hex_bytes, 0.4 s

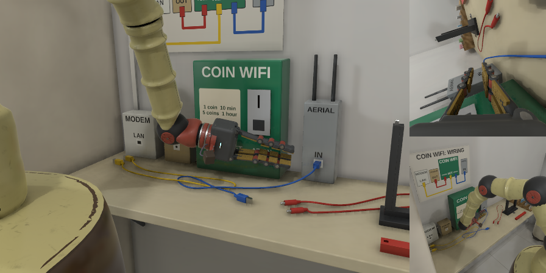R 180 266 825, 96 21 -20, -14 94 30, 22. Camera 350, -1 25 97, 100 3 0

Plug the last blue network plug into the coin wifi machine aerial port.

90476D68361FA11D0ABF8
